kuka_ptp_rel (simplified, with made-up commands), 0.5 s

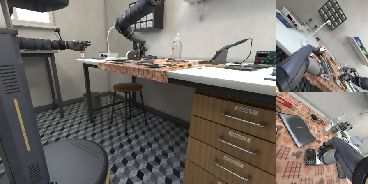R joints 66 35 -96 102 23 -94 115, 550 -189 822, 13 -10 -99, 77 -62 16, 4, tips 15 37 124, 25 57 126, 6 54 125, -10 42 59, -22 41 53. L joints -17 27 7 103 120 -36 -3, 471 229 904, 29 -96 0, -96 -29 0, 35, tips 15 -22 124, 24 -72 125, 6 -72 125, -10 -40 66, -22 -39 59. Torso joints 703. Base. Camera -283 -670 856, 82 49 -29, 52 -86 0

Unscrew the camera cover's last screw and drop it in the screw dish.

R: PTP_REL {A1 1.08, A2 7.62, A3 -3.03, A4 5.47, A5 -5.42, A6 15.52, A7 -10.89}
R: GRIP(0.0)
R: SET_thumb({thumb_x 0.9, thumb_y -0.6, thumb_z 0.0})
R: SET_index({index_x 0.2, index_y 0.0, index_z 0.3})
R: SET_little({little_x -0.5, little_y 0.0, little_z 2.1})
L: PTP_REL {A1 -0.03, A2 -0.01, A3 0.00, A4 0.05, A5 -0.02, A6 0.02, A7 0.00}
L: GRIP(34.6)
